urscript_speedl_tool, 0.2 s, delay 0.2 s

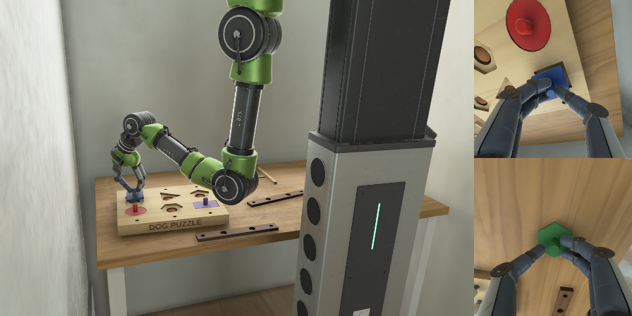R 611 530 1342, 0 100 0, 60 0 -80, 23, tips 0 -21 146, 12 19 146, -12 19 147. L -322 489 1146, 11 98 14, -98 8 19, 6, tips 0 12 145, 12 -11 147, -12 -11 146. Base. Camera 563, 1 31 95, 100 -4 0

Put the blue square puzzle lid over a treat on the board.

speedl(in_tool([0.000, 0.000, 0.000, 0.00, 0.00, 0.00]), a=5) # right
rq_move(208) # right
set_thumb([0.000, 0.000, 0.000]) # right
set_index([0.000, 0.000, 0.000]) # right
set_middle([0.000, 0.000, 0.000]) # right
speedl(in_tool([-0.002, 0.000, 0.026, -0.08, 0.31, 0.00]), a=5) # left
rq_move(255) # left
set_thumb([0.000, 0.000, 0.000]) # left
set_index([0.000, 0.000, 0.000]) # left
set_middle([0.000, 0.000, 0.000]) # left
set_base([0.000, 0.000, 0.00])
